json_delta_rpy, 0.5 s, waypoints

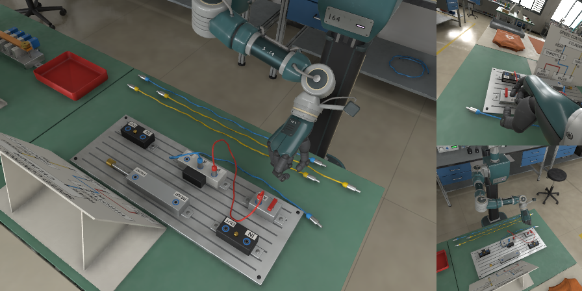R 561 100 114, 14 28 -95, 95 -32 4, 14, tips 17 26 106, 17 68 107, 7 43 74, -10 40 66, -21 39 59. Base. Camera 1082 217 782, -56 -35 -75, -56 83 3

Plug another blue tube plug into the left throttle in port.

{"arm": {"position": {"x": -4.3, "y": 61.3, "z": -71.9}, "rotation": {"roll": -4.6, "pitch": 4.1, "yaw": 8.9}, "thumb": {"thumb_x": 0.0, "thumb_y": -0.5, "thumb_z": -0.2}, "index": {"index_x": 0.1, "index_y": 0.2, "index_z": 0.0}, "middle": {"middle_x": 0.0, "middle_y": 0.2, "middle_z": -0.6}, "ring": {"ring_x": -0.1, "ring_y": 0.0, "ring_z": 0.2}, "little": {"little_x": 0.5, "little_y": 0.1, "little_z": 0.0}}}
